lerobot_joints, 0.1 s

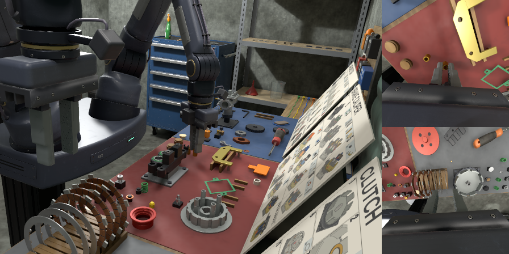R joints 14 6 -9 95 -18 72 -19, 382 -418 223, 0 0 -100, 1 -100 0, 31. L joints -35 38 -17 117 -15 34 94, 380 80 42, 0 0 -100, 86 -50 0, 12. Torso joints 530. Base. Camera 687 -714 411, -36 87 -34, 91 40 8
{"right_j1.pos": 13.6, "right_j2.pos": 6.3, "right_j3.pos": -9.2, "right_j4.pos": 94.6, "right_j5.pos": -18.4, "right_j6.pos": 71.7, "right_j7.pos": -18.5, "right_grip.pos": 28, "left_j1.pos": -34.8, "left_j2.pos": 37.9, "left_j3.pos": -16.6, "left_j4.pos": 117.0, "left_j5.pos": -15.0, "left_j6.pos": 34.2, "left_j7.pos": 93.6, "left_grip.pos": 11, "t1.pos": 530.1, "forward.pos": 0.0, "left.pos": 0.0, "turn_left.pos": 0.0}

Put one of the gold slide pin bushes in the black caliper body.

{"right_j1.pos": 13.6, "right_j2.pos": 6.3, "right_j3.pos": -9.3, "right_j4.pos": 94.7, "right_j5.pos": -18.4, "right_j6.pos": 71.7, "right_j7.pos": -18.5, "right_grip.pos": 28, "left_j1.pos": -36.6, "left_j2.pos": 32.0, "left_j3.pos": -13.9, "left_j4.pos": 115.9, "left_j5.pos": -16.1, "left_j6.pos": 42.2, "left_j7.pos": 88.1, "left_grip.pos": 6, "t1.pos": 530.1, "forward.pos": 0.1, "left.pos": 0.0, "turn_left.pos": 0.0}
